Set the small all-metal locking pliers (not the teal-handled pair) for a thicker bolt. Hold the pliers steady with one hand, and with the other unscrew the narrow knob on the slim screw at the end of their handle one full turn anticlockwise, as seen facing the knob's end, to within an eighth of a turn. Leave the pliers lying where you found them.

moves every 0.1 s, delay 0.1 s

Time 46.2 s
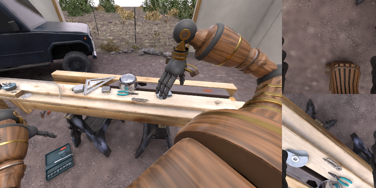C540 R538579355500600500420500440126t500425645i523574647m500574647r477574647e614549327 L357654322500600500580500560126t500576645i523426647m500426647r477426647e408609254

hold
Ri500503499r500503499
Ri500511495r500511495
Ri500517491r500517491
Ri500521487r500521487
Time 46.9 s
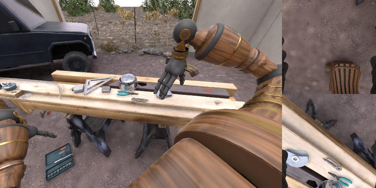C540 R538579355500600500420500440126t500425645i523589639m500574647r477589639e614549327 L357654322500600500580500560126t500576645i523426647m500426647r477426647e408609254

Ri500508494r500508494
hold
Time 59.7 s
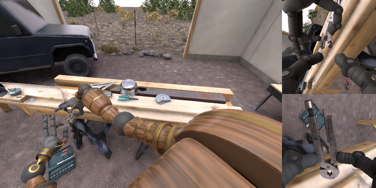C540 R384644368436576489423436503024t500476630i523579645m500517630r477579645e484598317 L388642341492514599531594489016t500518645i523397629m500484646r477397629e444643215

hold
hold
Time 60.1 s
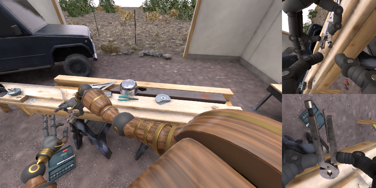C540 R384644368436576489423436503024t500476630i523578645m500517630r477578645e484599317 L388642341492514599531594489016t500518645i523397629m500484646r477397629e444643215

hold
hold
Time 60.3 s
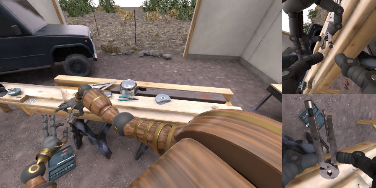C540 R383645368436576489423436503024t500476630i523578645m500517630r477578645e484598317 L388642340492514599531594489016t500518645i523397629m500484646r477397629e444643215

hold
L504499506498499505500
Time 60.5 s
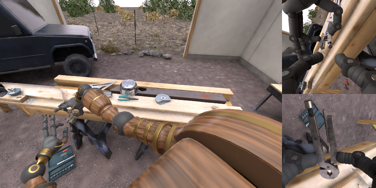C540 R383644368436576489423436503024t500476630i523578645m500517630r477578645e484598317 L388642340492514599531594489016t500518645i523397629m500484646r477397629e444643215

L506499512497498510500
L505499514497498512500
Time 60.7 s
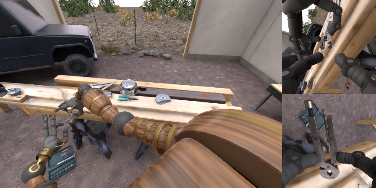C540 R383644368436576489423436503024t500476630i523578645m500517630r477578645e484598317 L388642341491515599528595488016t500518645i523397629m500484646r477397629e445643216

L502501513496498511500
L499501511497498509500
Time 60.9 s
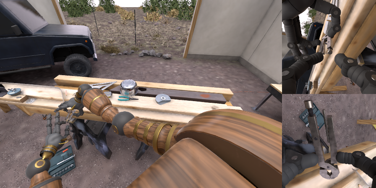C540 R383644368436576489423436503024t500476630i523578645m500517630r477578645e484598317 L389642344488516598520597486016t500518645i523397629m500484646r477397629e447642219

L499501509498498507500
Rm500481490 L500501505
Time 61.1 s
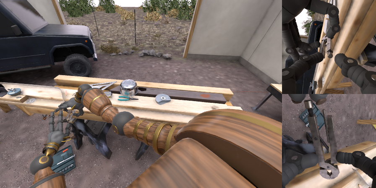C540 R383644368436576489423436503024t500476630i523578645m500517630r477578645e484598317 L389643347486518597513598484016t500518645i523397629m500484646r477397629e448642222

R501499499
L500499500500500501500
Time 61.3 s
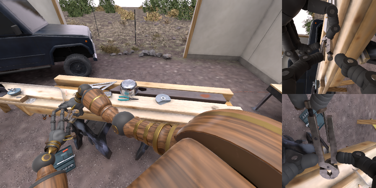C540 R383645368436576489423436503024t500476630i523578645m500517631r477578645e484598317 L389643348484518597510598483016t500518645i523397629m500484646r477397629e449641223

hold
hold
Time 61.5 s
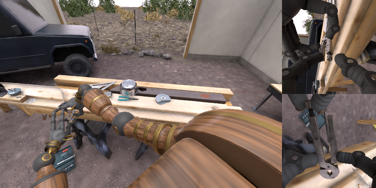C540 R383645368436576489423436503024t500476630i523578645m500518631r477578645e484598317 L389643349484518597510598483016t500518645i523397629m500484646r477397629e449641223

L500500499500500498500t500496500m500504500
L500500499500499497500m500505500
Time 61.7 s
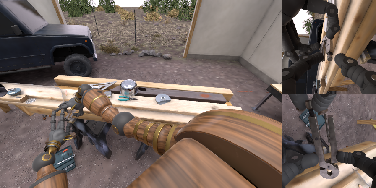C540 R383645368436576489423436503024t500476629i523578645m500518631r477578645e484598317 L389643349484518597509598483016t500518645i523397629m500484646r477397629e449641223

Lt500496500
Lt500496500m500505500
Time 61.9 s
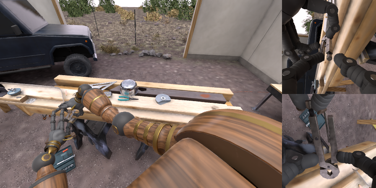C540 R383645368436576489423436503024t500476629i523578645m500518631r477578645e484598317 L388643348484518597512598483012t500516645i523397629m500486647r477397629e449641223

Lt500496500m500505500
L500500500501500496500t500496500m500505500
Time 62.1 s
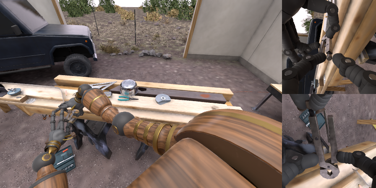C540 R383645368436576489423436503024t500476629i523578645m500518631r477578645e484598317 L388643348484518597512598483008t500514645i523397629m500489647r477397629e449641223

L500500500504496479500t500498499i500501501m500504498r500501501
L500500500506493461500t500493497i500503503m500512494r500503503
